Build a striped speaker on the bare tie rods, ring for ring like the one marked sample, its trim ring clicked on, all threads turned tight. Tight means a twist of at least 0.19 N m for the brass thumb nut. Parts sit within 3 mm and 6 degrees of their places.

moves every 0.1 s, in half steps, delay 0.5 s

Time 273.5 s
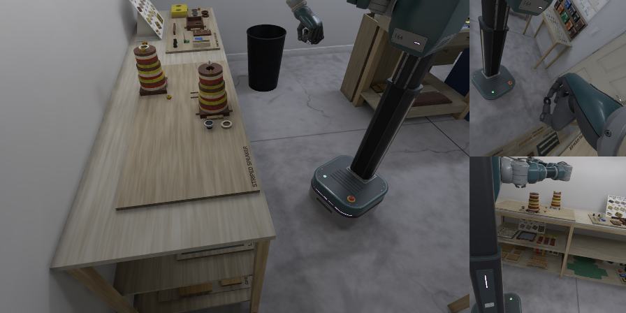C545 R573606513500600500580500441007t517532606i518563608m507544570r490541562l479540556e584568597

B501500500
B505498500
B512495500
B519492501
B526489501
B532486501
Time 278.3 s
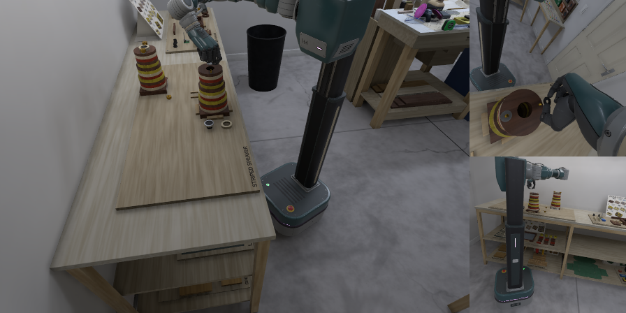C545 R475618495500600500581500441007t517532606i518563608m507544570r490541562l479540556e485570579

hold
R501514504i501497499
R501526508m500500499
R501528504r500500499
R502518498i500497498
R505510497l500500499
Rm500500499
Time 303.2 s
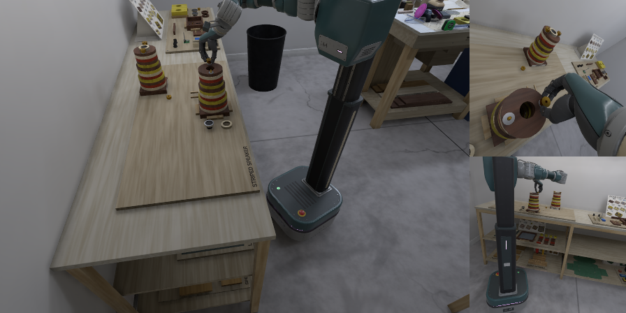C545 R473622515500600499429501570017t515531624i524563625m506563625r490543556l478542551e505577577

hold
Rt503510498i498493498m500495499
Rt501503499i499497499m500498499
Rt500499500i500501500m500501500
Rt500499500
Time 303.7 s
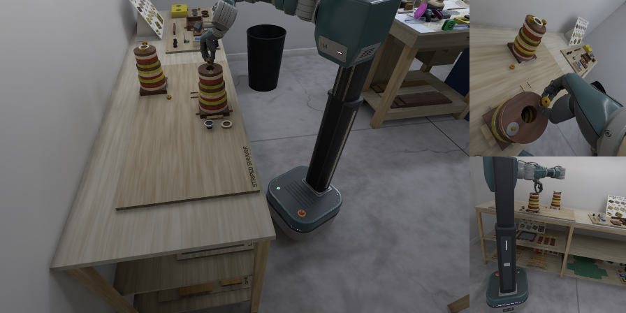C545 R473622515500600500442500581017t515531624i524563626m506562624r490543556l478542551e503569574

Rt500498500i500502500m500502500
Rt500498500i500502500m500502500
Rt500495500i500506500m500505500r500499501l500499501
Rm500506500r500499502
Ri500503499r500498506l501498505
Rt500498500m500502500r500499504l501499504
Rr500498506l501498504
Rm500499500r500499505l500500504
R504498501500496500500l500500504
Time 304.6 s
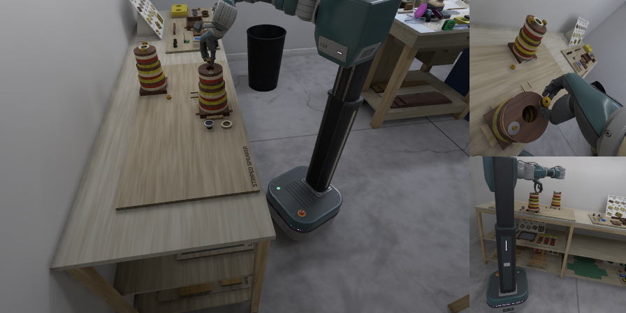C545 R473622514500600500442500581025t515527624i524567626m506567625r490543556l478541551e503569573

R504498499500476500500
R502498498500450500500r500500501
R502498500500422500500
R504498501500400500500
R507498497500390500500
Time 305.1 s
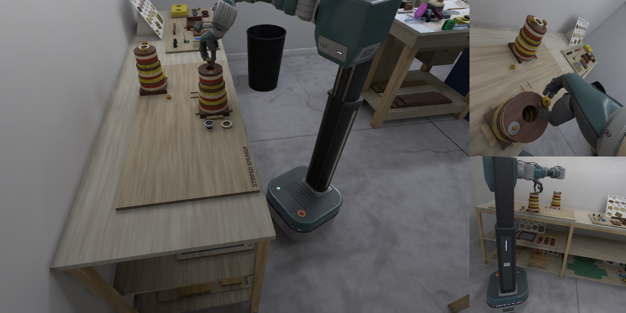C545 R473622514500600500442500581032t514524624i524570625m506571625r490540563l479539557e503569573

R507500495500390500500
R502500498500394502500
R501498504500400502500
R501496504498404500500
R502498502498408500500
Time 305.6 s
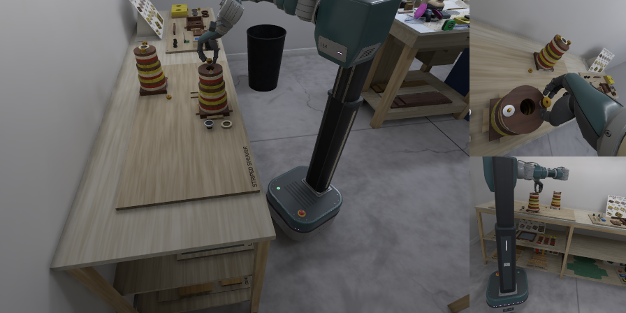C545 R473621514501600500409501540032t514524624i524570625m506570625r490540566l478539560e512571585

R500498498498410500500
R500498498498412500500
R501498496498410500500
R500498498498406500500
R500496502500402500500
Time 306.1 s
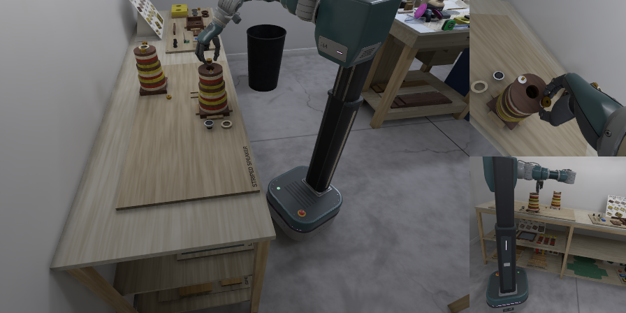C545 R473621515501600502413501450032t514524624i524570625m506570625r490540566l478539560e530575600

R501496504500398500500e441488459
R502498500500392498500
R505500497500390498500
R505500497502388500500
R505498497502388500500t501504500i500497500m500496500
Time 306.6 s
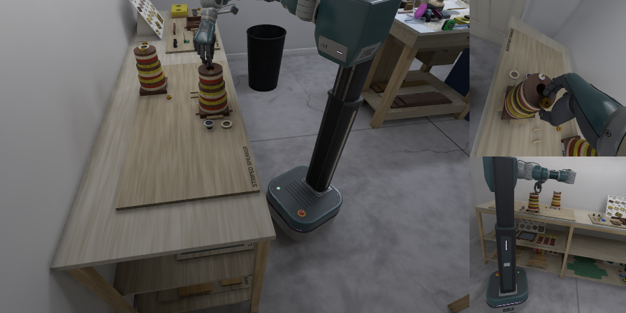C545 R473621515500600501478501403032t514524624i524570625m506570625r490540566l478539560e528575599

R504500499502388500500
R502500498502398500500i500497500m500496500
R502500498504418501500t500503500i500497500m500496500
R504502499504446501500i500497500m500496500
R504502501t500503500i500496500
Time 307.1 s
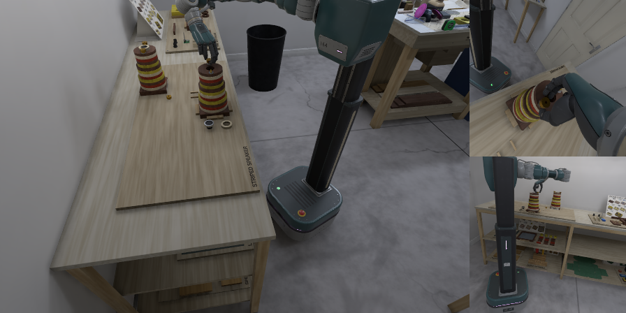C545 R472621515500600499567500426032t514524624i524570625m506570625r490540566l478539560e512573585

R504502501502494500500t500498500i500499500m500501500
Rt501512497i499495499m500495498r500500499l501500499
R502500500502512500500t503526490i498489496m499488494r500500497l501500497
R502498500500538500500t504536484i497484494m499483492
R504498501500566500500t504533485m499485493r500500497
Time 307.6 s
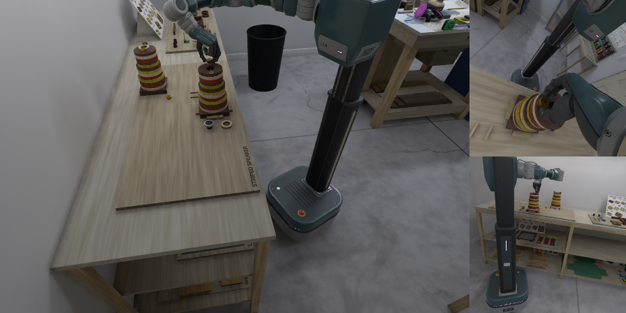C545 R473621514500600499600500497022t515528624i524566625m506564625r490540566l478539560e501574570

R506498503500590502500t505532486i497483494r500500497l500500498
R506498503500606502500t506529488i498484495m500487495l501500498
R508496503498612502500t506527489i498485495m500489495r500500497l501501498
R506496503498612502500t506524491i498489496m500490496r500500497l500501498
R506496503500612502500t506519494i498492497m500492497l500500498
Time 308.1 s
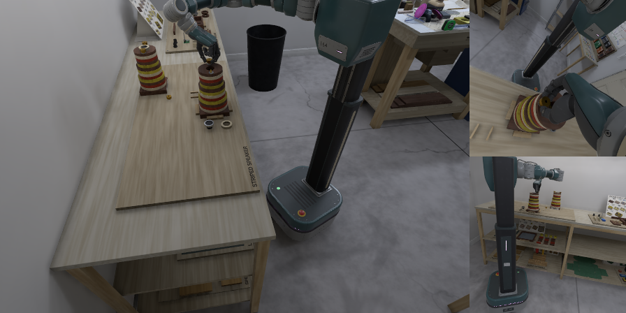C545 R472622514500600500599500488016t514532623i524564625m506561624r490540564l479539557e501574571

R506498501500610500500t506515496i499494498m500494498r500501497l500500498
R508500497498608502500t505512497i499494498m500495498l500501498e567500550
R509500495498602502500t504510497m500496498
R509500495498596502500i499495499r499501499l500501499
R509500495498592502500t505513496i499494498m500494498l500501499
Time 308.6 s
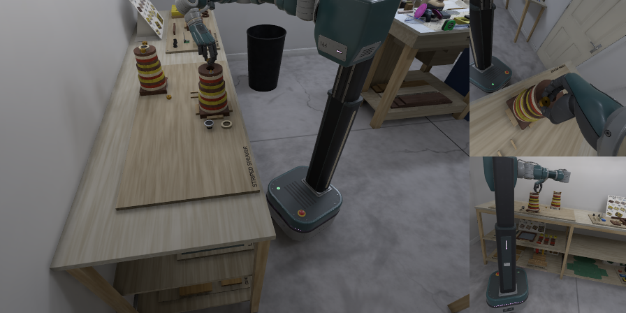C545 R472621515500600501551501414015t512531623i524563625m506561624r490540560l479540554e515575588

R508500497500590502500t505518494i498491497m500492497r499502499
R507500497500590500500t506520493i498489496m500491496
R507500495500590500500t506521493m500490496
R507500491500594502500i498488496
R508500487500598502500t505521492m499490496e439506461
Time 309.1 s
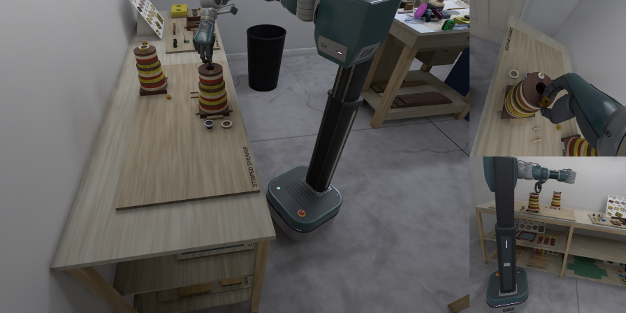C545 R472621516500600501460501408017t514531624i524564625m506562624r490541557l478541552e531574600

R506500489500602502500
R505500493500608502500
R503500496500612502500
R501498496500608500500
R501496494502590500500
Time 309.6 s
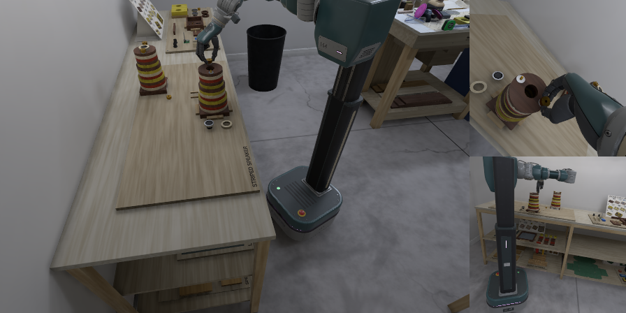C545 R473622516501600501406501467016t514532623i524564625m506562624r490543556l478542551e528574599

R501496494502570500500t506520493
R503496496502540502500e482440473
hold
Rt505519494m500491497
hold
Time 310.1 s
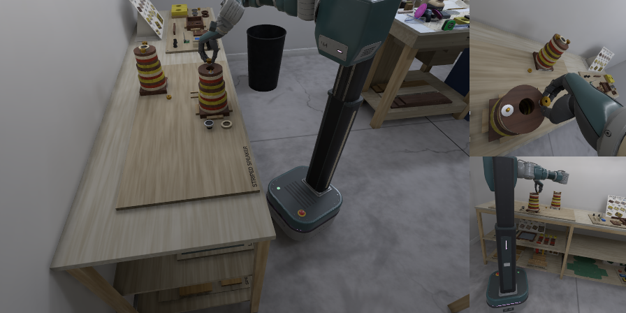C545 R473622515500600499419501558016t514532623i523564625m505561624r490543556l478542551e508578581

Rt503514496i499491498m500494498
Rt501505499i500497499m500498499
Rt500499500i500501500m500500499
Rm500501500
Rt500498500i500502500m500502500
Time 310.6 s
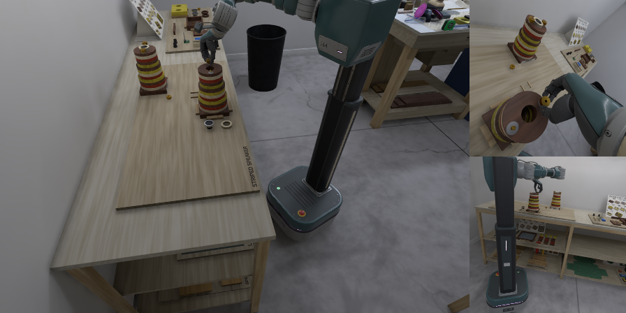C545 R473622515500600500442500581016t515532623i523564625m505561624r490543556l478542551e503570573

Rt500498500i500502500m500502500
Rt500495500i500504500m500506500r500499501l500499501
Rt500495500i500504500m501507500r500499502l500500503
Ri500502500m501507500r500498506l500499504
Rt500497500m501503500r500499504l501497504
Rm501500500r501497504l501498505
Rr501498503l500500503
R502498498500496500500r500499503l500500503
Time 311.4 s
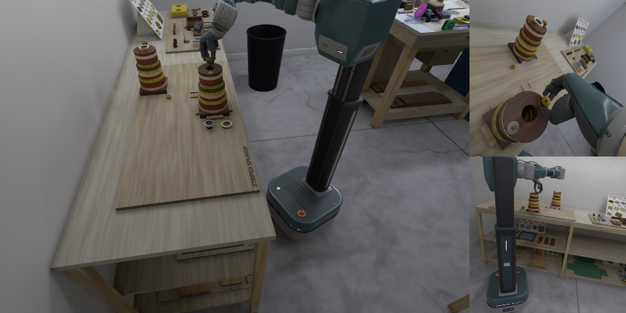C545 R473622514500600500441500581026t515527624i524569625m505567625r490542556l478542551e503570573

R502498498500476500500
R502498500500450500500r500501503l501499502
R504498501500422500500r500501501
R506498501500402500500r500501501
R507500497500390500500
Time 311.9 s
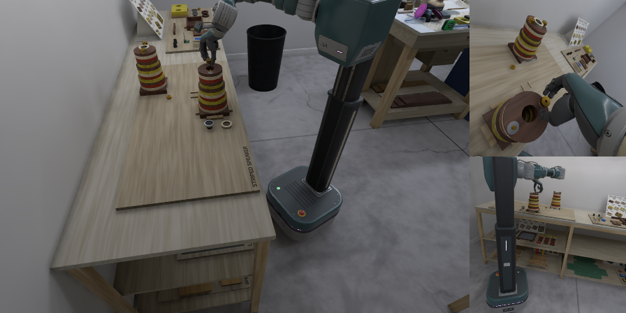C545 R473622514500600500441500581032t515523624i524571625m507570625r491539563l478540558e503570573

R505500495500388500500
R502498498500394500500
R501496504498400500500
R501496504498404500500e565514540
R502498500498408502500
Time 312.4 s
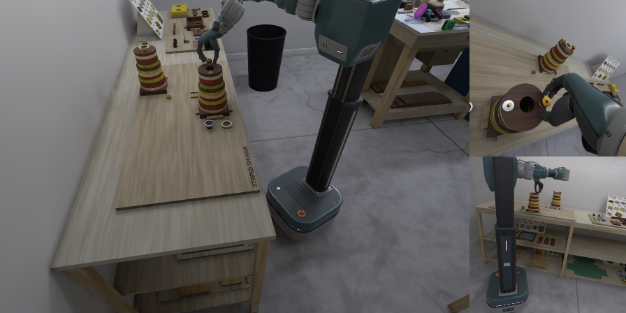C545 R473622515501600500405501531032t515523624i524571625m507570625r490540565l479539560e512571585

R500498498498410500500
R500498498498412500500
R501498496498412500500
R502498498498408500500
R500496502500402498500
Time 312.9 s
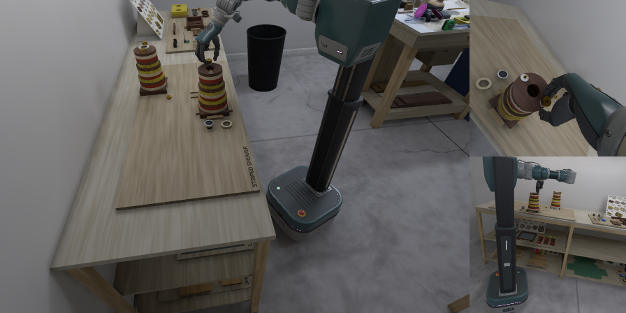C545 R473621515501600501418501443032t515523624i524571625m507570625r490540566l479539560e530575600

R499494504500396500500e439488459
R502498500500392500500
R505500497500390500500
R505502497502388498500
R503500496502388498500t500503500i500496500m500496500
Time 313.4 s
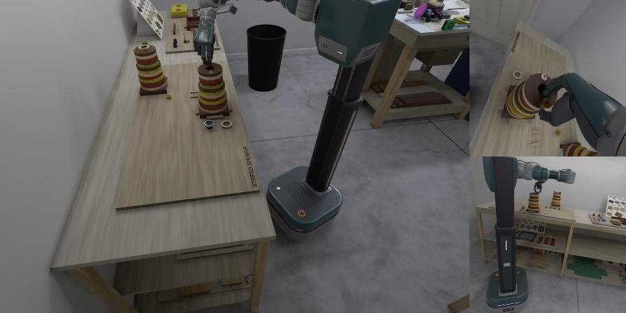C545 R473621515500600500486500401032t515523624i524571625m507570625r490540566l479539560e529575599

R503500496502388500500
R502498498502398500500i500496500m500496500
R504500501504418501500t500503500i500496500m500496500
R504502501504446501500i500496500m500496500
R504502501504476501500t500503500
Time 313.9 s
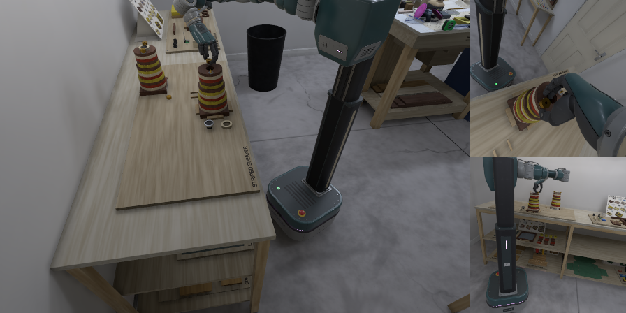C545 R472621515500600499574500433032t515523624i524570625m507570625r490540566l479539560e512573585

R504500501502494500500t500502500i500499500m499500500
Rt501516496i499493498m499494498r500500498l500500498
R504500499500512500500t503529489i498486495m499487494r500500497
R504500499500536500500t504534485i498484494m499485493l501500497
R504498501500566502500t504531487i498485494m500488494r500500497l501501497
